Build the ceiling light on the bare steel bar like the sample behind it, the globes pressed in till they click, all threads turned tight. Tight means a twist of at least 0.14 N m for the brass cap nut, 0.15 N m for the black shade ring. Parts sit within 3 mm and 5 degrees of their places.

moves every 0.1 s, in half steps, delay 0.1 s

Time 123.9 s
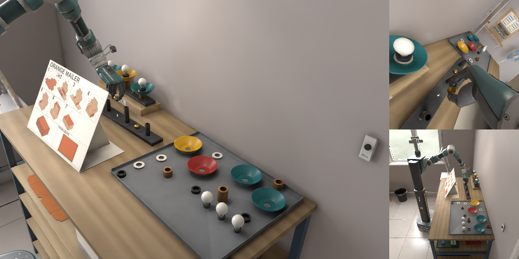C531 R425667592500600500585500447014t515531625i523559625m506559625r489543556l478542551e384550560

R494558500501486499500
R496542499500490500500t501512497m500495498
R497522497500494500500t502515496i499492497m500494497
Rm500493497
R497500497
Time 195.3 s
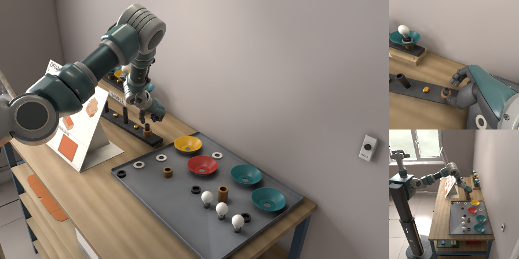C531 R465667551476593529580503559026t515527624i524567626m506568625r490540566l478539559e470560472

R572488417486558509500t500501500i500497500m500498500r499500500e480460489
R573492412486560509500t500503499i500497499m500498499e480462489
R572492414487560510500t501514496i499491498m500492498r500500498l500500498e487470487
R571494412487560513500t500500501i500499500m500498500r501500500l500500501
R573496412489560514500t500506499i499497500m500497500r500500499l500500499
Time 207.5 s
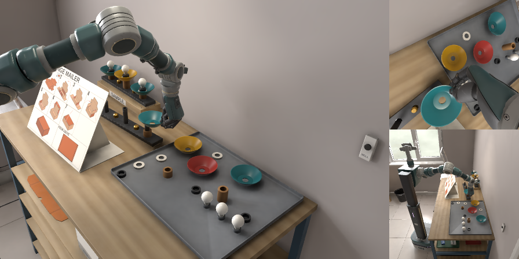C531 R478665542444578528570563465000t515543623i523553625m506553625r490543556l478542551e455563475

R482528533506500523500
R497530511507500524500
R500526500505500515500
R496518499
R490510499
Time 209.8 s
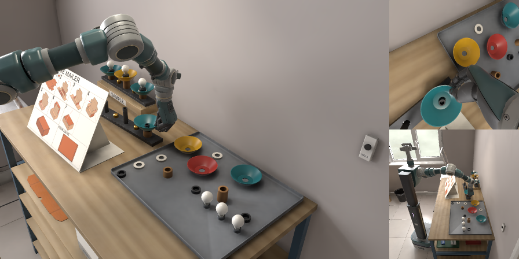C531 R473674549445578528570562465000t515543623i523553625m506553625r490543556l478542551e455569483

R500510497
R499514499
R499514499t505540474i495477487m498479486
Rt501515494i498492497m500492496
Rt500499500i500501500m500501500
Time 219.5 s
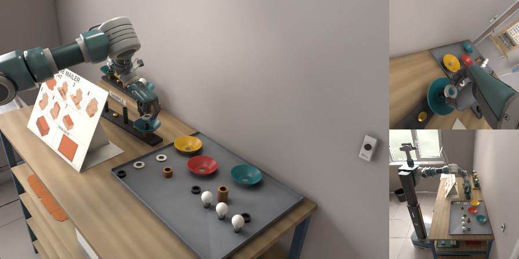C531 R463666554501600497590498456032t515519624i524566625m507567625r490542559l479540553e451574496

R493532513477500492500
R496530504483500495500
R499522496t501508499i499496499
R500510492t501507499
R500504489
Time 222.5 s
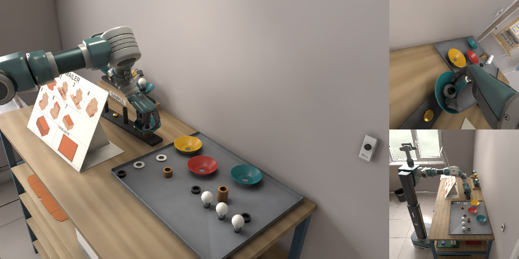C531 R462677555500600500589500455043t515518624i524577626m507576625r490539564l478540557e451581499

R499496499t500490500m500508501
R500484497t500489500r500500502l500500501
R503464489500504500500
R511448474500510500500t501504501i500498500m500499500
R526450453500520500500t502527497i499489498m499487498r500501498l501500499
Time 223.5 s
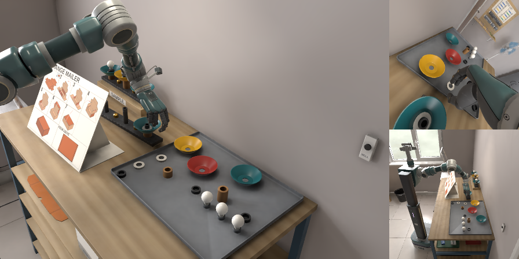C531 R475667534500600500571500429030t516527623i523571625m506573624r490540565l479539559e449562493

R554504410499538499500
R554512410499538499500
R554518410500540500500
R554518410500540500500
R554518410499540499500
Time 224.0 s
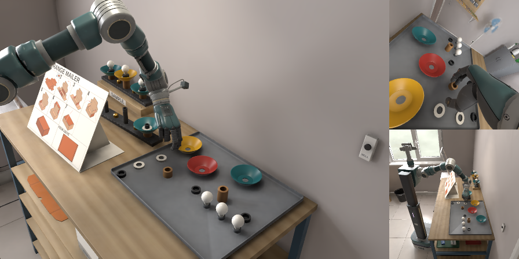C531 R490670511500600501541501409043t515518624i524575625m506576626r490540566l479539559e449558488

R554520410499540499500e518532487
R552522411500538500500
R552522411500538500500
R549522414499538499500
R545524421499534499500
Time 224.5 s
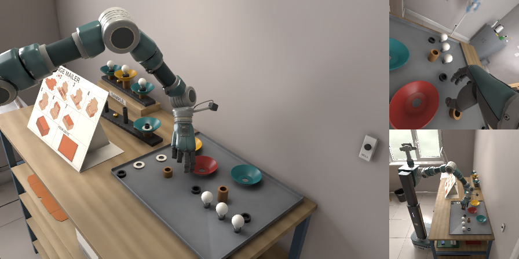C531 R505676487500600501506501400043t515518624i524575625m506576626r490540566l479539559e453565485

R534524441500526500500
R522520463500516500500
R508512483499508499500
R500504494
R496500499
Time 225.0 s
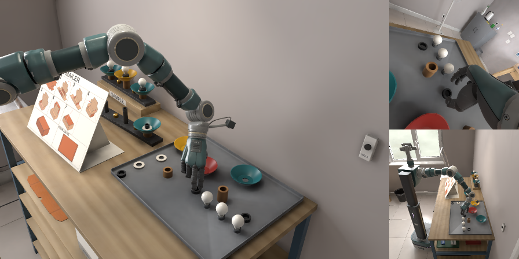C531 R512681476500600500489500401043t515518624i524575625m506576626r490540566l479539559e456574486

R496498499500500500500
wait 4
R494498500
R493498502
hold
hold
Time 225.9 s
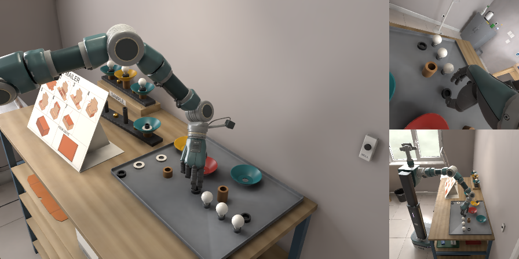C531 R512681476500600500489500401043t515518624i524575625m506576626r490540566l479539559e456574486

R497500500
R496508501
R493518502
R493530502
R494538503
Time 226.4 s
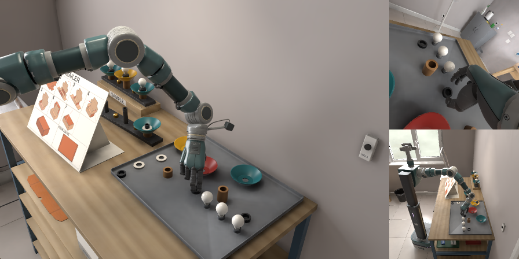C531 R511684476500600500489500401043t515518624i524575625m506576626r490540566l479539559e456576487

R496534501
R497522500t500503500i500497500m500497500
R496508499t500505500i500495500m500494500
Ri500495500
Rt500504500i500495500m500495500
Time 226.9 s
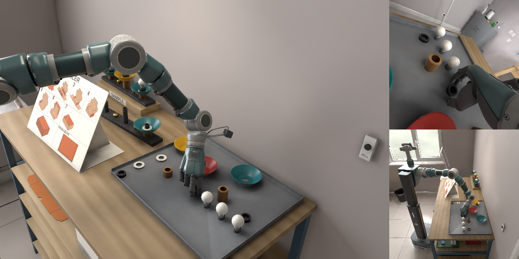C531 R511690476500600500489500401036t515521624i524572625m506572625r490540566l479539559e456582489

Rt500503500i500495500m500495500
Rt500503500
Rt500504500
Rt500506499i499496499m500497499
Rt502521494i499490497m500490496r500501498l500500498
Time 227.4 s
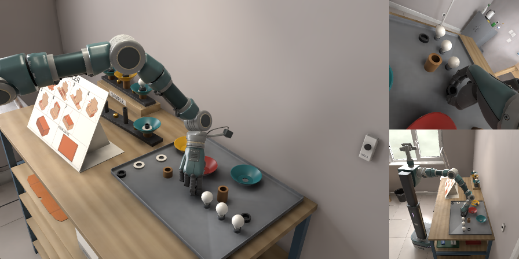C531 R511690476500600500489500401027t515525624i524567625m506567626r490540566l479539559e456582489

Rt503532488i498484495m500483493r500500497
R496488499t503529489i498486495m500485493l501500497
R497474500t502526491i498487496m499485494r500500497
R496452501t501521494i499490498m499488496r500500497l501501498
R489438509499506501500t500512497i499495499m499492498l500500498
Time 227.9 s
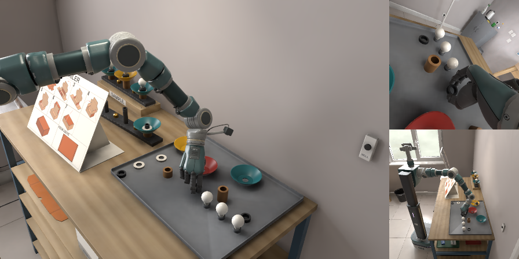C531 R511685477500600500489500401022t515528624i524564625m506566625r490540562l479540556e456578488

R478440529500516500500t500504499i500499500m500496499r500500497l500500498
R466456550500526500500t500503499m500497499l500500498
R456470569500534500500i500499500r500501498l500501498
R448476580499540501500t500503500
R445480583499542501500t500505500r500502500l500501500
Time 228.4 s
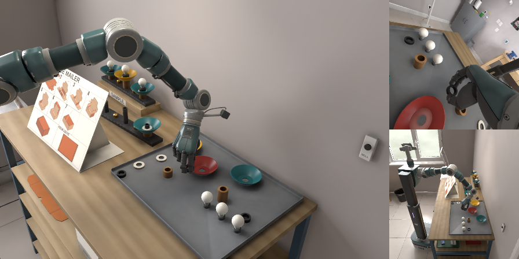C531 R504675488500600500468500405025t515526624i524564625m506566625r490540559l479540553e455571486

R445480583500544500500t500505499m500496499
R445480583500544500500m500497499e501520504
R445480583501542501500t500503499i500500499
R445480583501542501500m500498499r500499501l500499501
R446482582500544500500t499502500r500499502l501499502
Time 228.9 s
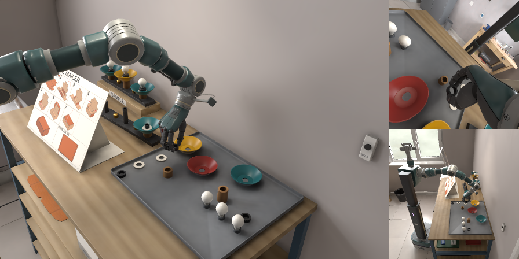C531 R490670511500600500434500424025t515526624i524565625m506566625r490542559l478541553e455574488

R446482582500544500500t500506499i499498500m500496499
R446482582500542500500t500512497i499495499m500493498r499500500l501500500
R445486580500542500500t501517496i499493499m500491497r499501498l500501498
R445490580501544499500t500514496i499495498m500492497
R446494582501544499500t500511497i499495499m500493498r500501497l500500498
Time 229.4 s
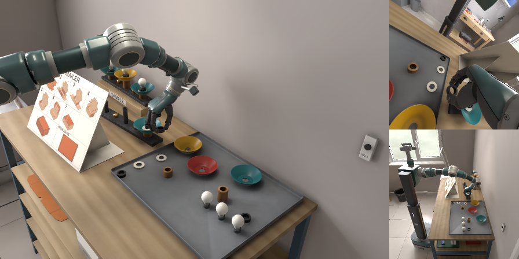C531 R476666533500600499410500456023t515527624i524564625m506566625r490541560l479541554e454577491

R445496580501542501500t500508498i500497499m500494498l500501498
R450496574501538501500t500506499i500498500m500495499r500501498
R456496563500534500500t500505499m500496499
R467496546500526500500t500505499i500499500r500500501l501499501
R479498527500516500500t500504500m500497499l501499502
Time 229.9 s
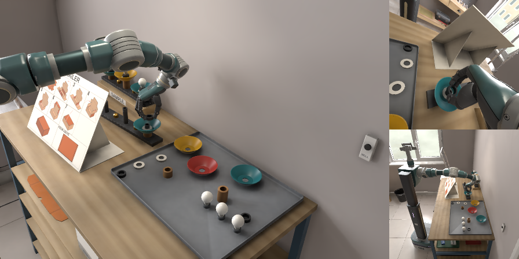C531 R464665552500600499401500489024t515526624i524564625m506566626r490543557l478542551e454582494

R490498510503508500500t499503500i499500500r500499503
R496498501t499503500r500499503l500499502
Rt500502499r500499503l500499503
Rm500498499
Ri501500500r500500502
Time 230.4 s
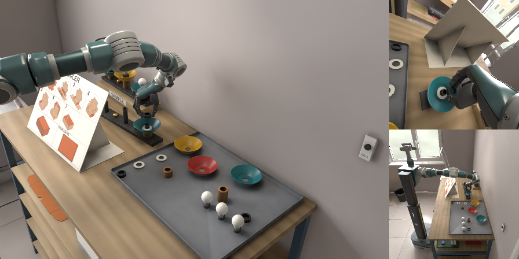C531 R462665555500600500400500494025t515525625i523564625m506566626r490541561l478540555e454583495

Rl501500501
Rt500505499i500499500m500497499
Rt500506499i500498499
Rm500496499r500500498l500500499
Rl500500498
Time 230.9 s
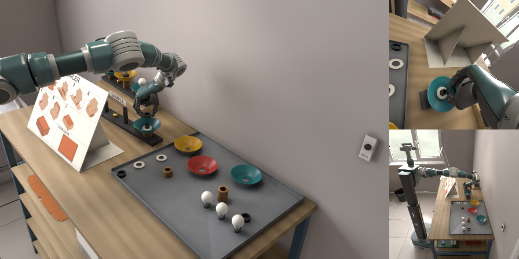C531 R462665555500600500400500494025t515525624i524564625m506566626r490541562l479540556e454583495

R499498496
R500500494t500506499r500501498l500501498
hold
R499498496
hold
Rt500505499
R499504496503500503500
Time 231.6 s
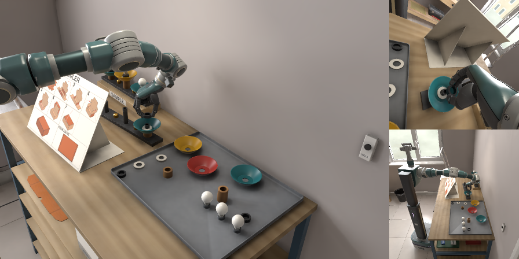C531 R462665555500600500400500494024t515526624i524564625m506566626r490542559l478541554e454582494

R500514492507500507500i499499500
R504526487512500514500l501500501
R505534486516500518500r500499501
R503532489514500517500t500504499i500499500
R498526493
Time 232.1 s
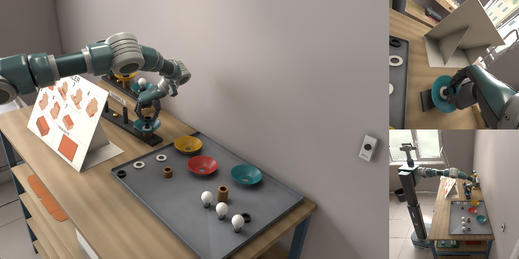C531 R463670553491599508401491494025t515526624i523564625m506566626r490542560l479541554e454585495

R494516497
R492508500
R490504502497500497500
R490506504493500493500t500507499i500499500
R490506504488500486500t500509499i500498500m500496499r500501499l500500499
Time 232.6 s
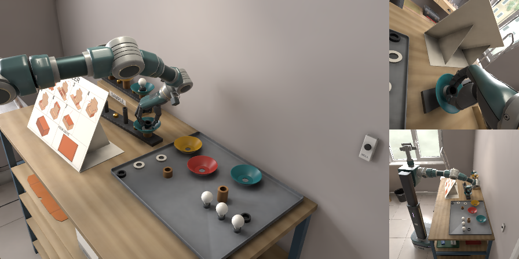C531 R462674553487599510401488493025t515525624i524564625m506565625r490541560l479541555e454588496

R492504503484500479500m500495498r500501498l500500498
R494502500487500482500t499507499m500495498
R496506499493500490500t499505499i500499499m500496498
R497506497t499504499l500500501
Rt499503499i499500500m500497499r499500501
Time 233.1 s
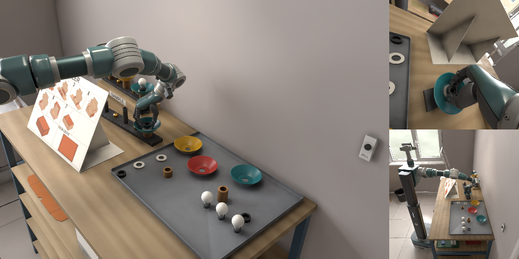C531 R462676554500600500400500494024t516525625i524564625m507565625r490542558l479541553e453588497

Ri500501500r500499502l500499502
Rr500499503
Rt499505499i500499500
R499502496500508500500t500511498i499495499m499494498
R499500496500524500500t500519495i499492498m499491497r500501498l501501499
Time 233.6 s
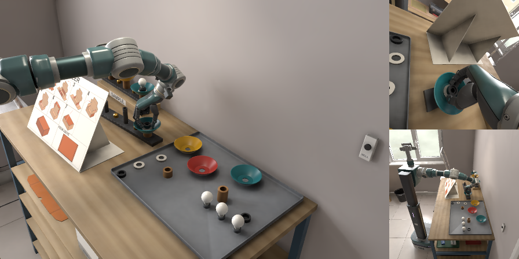C531 R462676554500600500400500494025t515525624i524565625m507565625r490541561l478540555e453588497

R500498497500548500500t501523493i499490497m499488496l501501498
R499498499500572500500m500488495r500500497
R499498499500588500500t501516496i499494498m500491497r499501497l500501498
R500498497500592500500e505448460
R501498499500592500500r500501498l500501498
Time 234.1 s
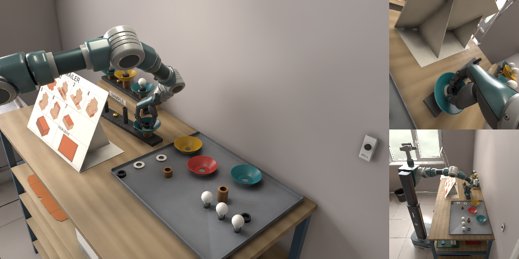C531 R462676554500600500409500542022t515527624i524563625m507565625r490542558l479541553e454577491

R503498497500592497500t501517495m499490496r500501498
R503500497500582497500t501518495i498493498m499489496l500500499
R503500497500560497500t501518495i498492498
R503498497500536500500t501509498i499496499m500494498
R503500497500516500500t500499500i501500500m501500500r500500501
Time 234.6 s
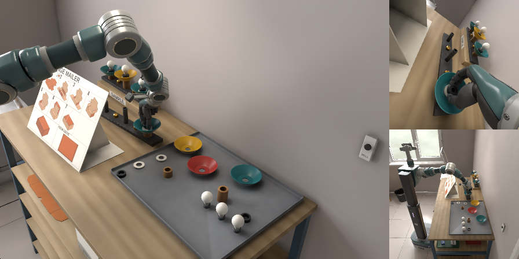C531 R462676554500600500461500592022t515528624i524564625m506566625r490543556l478542551e454566483

Ri501500500m500501500
Rt499498500i500501500m500501500
Rt499498500i500501500m500501500
Rt500497500i499502500m500502500
Rt500494500i499507499m500506499r500498503l501498502
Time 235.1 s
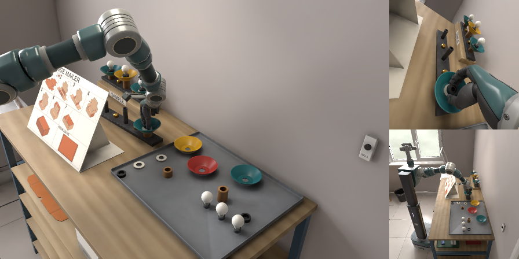C531 R462676554499600500469500595027t515526624i525567626m506569626r490543557l478542551e454566482

Ri499508499m500506499r500499503l501498505
R499498499i499507499m500504499r500497504l500499504
Ri500502500m500501500r500499506l500499503
Rm500499500
Rr500500504l500500502
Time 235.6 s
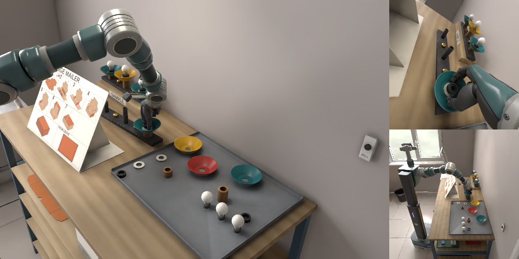C531 R462676554500600500468500595040t515520624i524575625m506575625r490540563l478539555e454566482

R499498499500488500500r500500502l500500502
R499498499500470500500
R497498500501442499500l501500502
R496498501503410500500
R497498500501392501500l501500502
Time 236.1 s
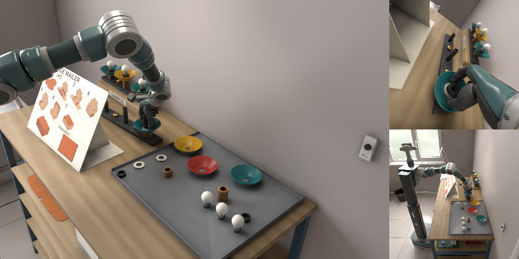C531 R462676554500600500441500580040t515520624i524574625m506574625r490540566l479539558e454570486

R499498499500386500500l500500501
R497498497500386500500
R496498496500386500500
R496498496500386500500
R497498497500386500500
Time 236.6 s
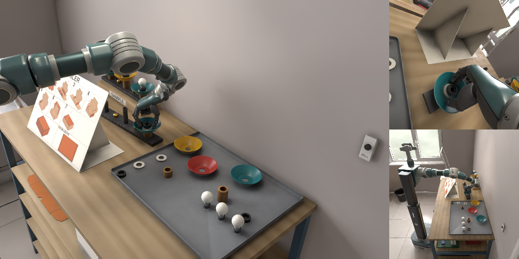C531 R462676554500600501400500500040t515520624i524574625m506574625r490540566l479539559e453586496

R497498497499386499500
R496496496499386499500
R494496497500384500500
R494496497500384500500
R496496496501384499500
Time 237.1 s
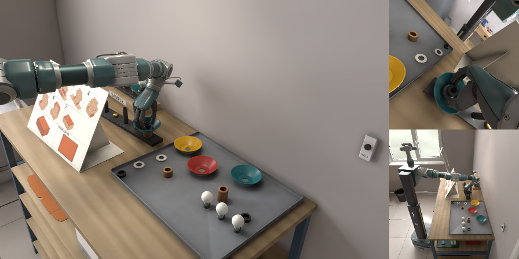C531 R462675554500600500449500414040t515520624i524574625m506574625r490540566l479539559e449601505

R497496494503386500500
R499496496501386501500
R499498496500386500500
R497498497500400500500
R496498496500424500500t500506499i500498500m500498499
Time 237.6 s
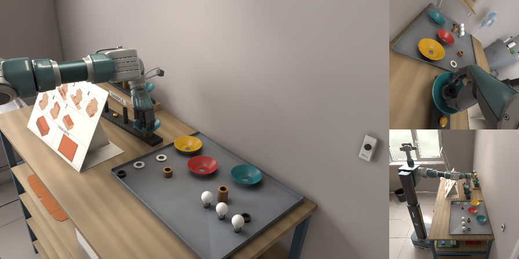C531 R462675554500600500557500418040t515520624i524574625m506574625r490540566l479539559e452592499

R499498496500454500500t500502500i500499500m500498500
R500498497500480500500t500503500
Rt501510498i499495499m500495499r500500498l500500498
Rt502519495i499491498m500491497r500500497l501500497
Rt502521494i499490498m500490497r500500497
